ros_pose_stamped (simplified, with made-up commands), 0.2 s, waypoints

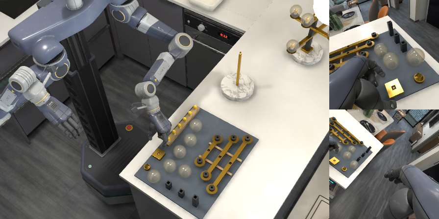R 341 -368 393, 1 0 -100, 99 15 1, 96, tips 15 -12 123, 21 106 124, 4 106 125, -13 107 122, -28 104 102. L 500 -98 85, 2 -38 -93, -100 -4 0, 36, tips 15 -12 125, 15 -82 125, 6 -44 74, -10 -40 66, -22 -39 59. Base. Camera 1231 -734 1614, -43 41 -80, 76 64 -8
right_pose: {position: {x: 0.3413, y: -0.3679, z: 0.3927}, orientation: {x: 0.652, y: 0.758, z: 0.002, w: 0.003}}
right_gripper: {position: 0.0960}
right_thumb: {thumb_x: 0.0150, thumb_y: -0.0120, thumb_z: 0.1231}
right_index: {index_x: 0.0211, index_y: 0.1057, index_z: 0.1242}
right_middle: {middle_x: 0.0040, middle_y: 0.1063, middle_z: 0.1253}
right_ring: {ring_x: -0.0125, ring_y: 0.1067, ring_z: 0.1216}
right_little: {little_x: -0.0281, little_y: 0.1044, little_z: 0.1022}
left_pose: {position: {x: 0.5003, y: -0.0982, z: 0.0849}, orientation: {x: 0.708, y: -0.680, z: 0.139, w: 0.132}}
left_gripper: {position: 0.0361}
left_thumb: {thumb_x: 0.0153, thumb_y: -0.0116, thumb_z: 0.1246}
left_index: {index_x: 0.0154, index_y: -0.0818, index_z: 0.1254}
left_middle: {middle_x: 0.0061, middle_y: -0.0435, middle_z: 0.0740}
left_ring: {ring_x: -0.0099, ring_y: -0.0396, ring_z: 0.0659}
left_little: {little_x: -0.0217, little_y: -0.0390, little_z: 0.0593}
base: {forward: 0.0000, left: 0.0000, turn_left: 0.000}

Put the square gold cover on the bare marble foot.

right_pose: {position: {x: 0.3411, y: -0.3708, z: 0.3927}, orientation: {x: 0.653, y: 0.757, z: -0.002, w: 0.000}}
left_pose: {position: {x: 0.5150, y: -0.1094, z: 0.0429}, orientation: {x: 0.707, y: -0.681, z: 0.138, w: 0.132}}
left_gripper: {position: 0.0351}
left_thumb: {thumb_x: 0.0153, thumb_y: -0.0115, thumb_z: 0.1246}
left_index: {index_x: 0.0154, index_y: -0.0820, index_z: 0.1254}
left_middle: {middle_x: 0.0058, middle_y: -0.0432, middle_z: 0.0743}
left_ring: {ring_x: -0.0100, ring_y: -0.0397, ring_z: 0.0657}
left_little: {little_x: -0.0215, little_y: -0.0390, little_z: 0.0592}
base: {forward: 0.0000, left: 0.0007, turn_left: 0.000}
